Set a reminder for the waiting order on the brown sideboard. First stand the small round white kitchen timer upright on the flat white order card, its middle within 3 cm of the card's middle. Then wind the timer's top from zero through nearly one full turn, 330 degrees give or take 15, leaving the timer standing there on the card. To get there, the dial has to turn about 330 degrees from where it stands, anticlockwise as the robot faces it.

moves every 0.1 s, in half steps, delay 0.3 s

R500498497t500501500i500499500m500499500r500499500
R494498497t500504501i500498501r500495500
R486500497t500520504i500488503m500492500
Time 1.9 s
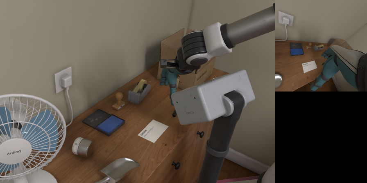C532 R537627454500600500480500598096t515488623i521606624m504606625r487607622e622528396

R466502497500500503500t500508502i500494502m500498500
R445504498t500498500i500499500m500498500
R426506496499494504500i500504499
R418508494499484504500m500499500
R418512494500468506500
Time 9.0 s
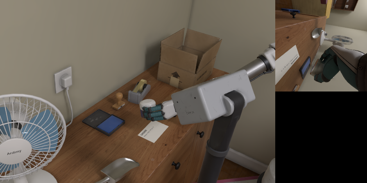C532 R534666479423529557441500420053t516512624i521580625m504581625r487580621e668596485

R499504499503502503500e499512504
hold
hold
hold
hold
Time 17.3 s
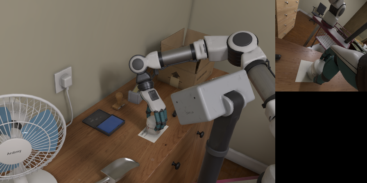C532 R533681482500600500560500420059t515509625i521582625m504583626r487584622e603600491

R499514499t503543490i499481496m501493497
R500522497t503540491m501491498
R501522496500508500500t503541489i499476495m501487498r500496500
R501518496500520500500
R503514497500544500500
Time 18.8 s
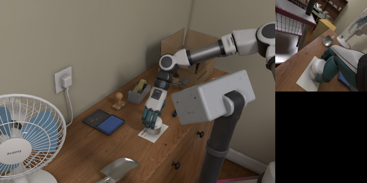C532 R533681481500600500433500426054t513511624i521580625m503580625r487574622e631584488

R501512493499602501500
R500514494499602499500r500494499
R500512494499602499500
R501512496500594500500
R503512494501582499500r501498499
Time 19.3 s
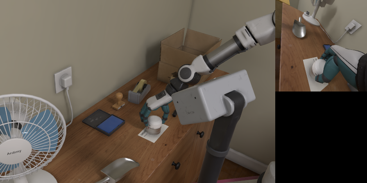C532 R533682481500600500400500499054t511512624i521580625m503581625r487575622e622559469

R503512494501560499500
R503512494501534499500
R504512496499516499500r500495499
hold
hold
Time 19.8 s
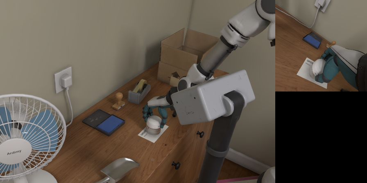C532 R532682481499600500422499563054t513512624i521581625m503581625r488574621e600547448

R501500496500500500500t504535492i499479497m501488498r500497500
R503502494t501515498i500491499m500495499r500499500
Rt500499500i500501500m500501500r500501500
R503502494501498499500t499497500i500502500m500503500r500503500
R501498496501490499500t500495500i500504500m500504500r500505500
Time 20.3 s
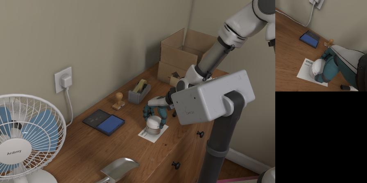C532 R532681481500600500425500566054t514512624i521581625m503581625r487573622e599547447

R501496496499476499500t500489500i500510500m500510500r500515500
R500494497497450500500t501493500m501508500r500514500
R500496497499426501500t501497500i499503500m501503500
R503496500500410500500t501501500
R503496500500400500500t500502500i500498500m500498500
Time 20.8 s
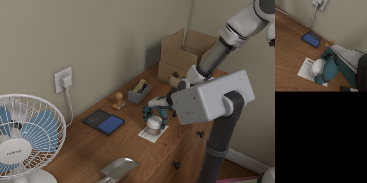C532 R533682480501600499414501550075t514502624i522592625m503591625r487587622e605548453

R503496503499396501500e619618619
R503496503500398503500i500499500
R501496501499396501500
R499496501499398501500
R499496501497398500500
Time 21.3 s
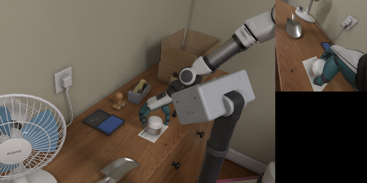C532 R533681481501600500403501475072t515503624i521590625m504590625r487590622e632572480

R500498500499396499500
R500498500500398500500
R497498500500396500500
R497498500500398497500
R496498499500398497500
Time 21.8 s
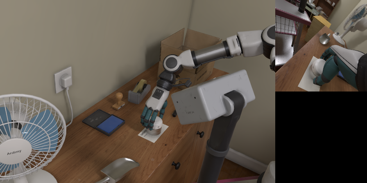C532 R534681482500600501461500408071t515504624i521590625m504590625r487590622e626596493

R497496497500408497500
R497496497501422499500
R497496497501446499500
R497498497500472497500
R500498497500488497500
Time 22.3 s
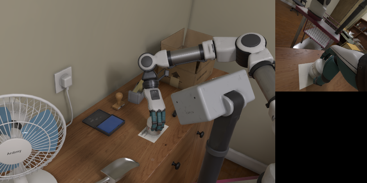C532 R534681482499600500550500414071t515504624i521590625m504590625r487590622e607602493

R500498497
hold
hold
R500496497t500514500i500487500m500488500r500488500
R500496494
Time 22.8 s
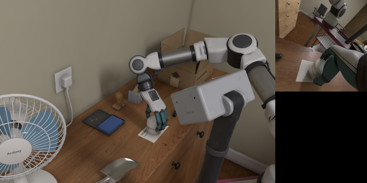C532 R533681482501600500561500421071t515504624i521590625m504590625r487590622e603603492

R500500494t500512500i500488500m500488500r500488500
R500506497t501507500i500497500m500500499r500498500
R500514497501506501500t502523497i500490499m500496499
R501516499501516501500t503538491i499482497m500492498
R501510499500536500500t503541489i499478496m500489498
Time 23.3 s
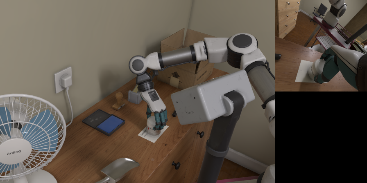C532 R533681481500600500561500421057t515510624i521581626m504581625r487577622e603602492

R503508497500562500500t504541489i499476496m501487498r501498500
R501510496500584500500m501486498
R501512496499596501500
R501512496499604501500i499476495r500499500
R501512496499604501500
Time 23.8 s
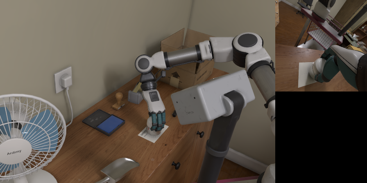C532 R534683481500600501525501403054t514513624i522581625m504582625r488577622e612601494

R501512496500602500500
R500512494500604500500
R500514494499604501500
R499512496499606501500
R499512496499604501500
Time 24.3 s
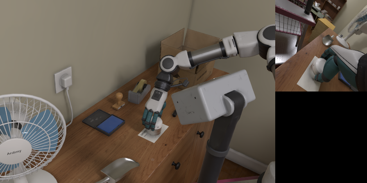C532 R533683481501600501438501421054t514513624i522581625m504582625r488576622e631588490

R499512496500604500500
R499514496500602500500
R499512496500604500500
R500512497500596500500
R500510497500586500500
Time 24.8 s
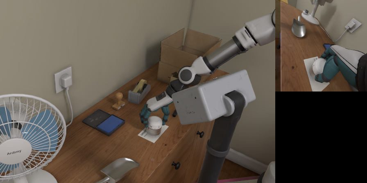C532 R533683480500600500401500512054t512512624i522581625m504582625r488576622e623560470

R501510499501568499500
R501512499501542499500
R503512497501520499500
hold
R503512497
